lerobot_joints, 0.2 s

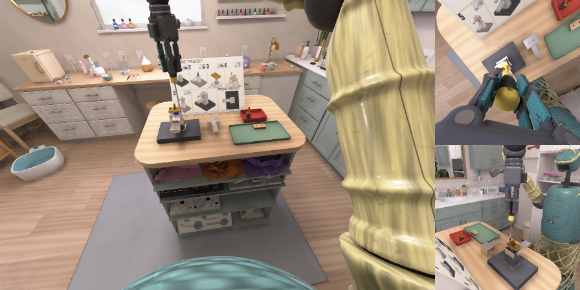R joints 132 3 65 65 136 93 96, 774 117 307, 0 0 -100, -69 -73 1, 31. Torso joints 504. Base. Camera 132 -34 463, 76 -2 -65, -4 -100 -2
{"j1.pos": 132.2, "j2.pos": 3.1, "j3.pos": 64.9, "j4.pos": 64.7, "j5.pos": 136.1, "j6.pos": 93.2, "j7.pos": 96.1, "grip.pos": 27, "t1.pos": 503.6, "forward.pos": 0.0, "left.pos": 0.0, "turn_left.pos": 0.0}

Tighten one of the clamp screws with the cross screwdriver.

{"j1.pos": 129.5, "j2.pos": 4.4, "j3.pos": 69.9, "j4.pos": 64.8, "j5.pos": 131.7, "j6.pos": 95.2, "j7.pos": 70.3, "grip.pos": 19, "t1.pos": 503.6, "forward.pos": 0.2, "left.pos": 0.0, "turn_left.pos": 0.0}
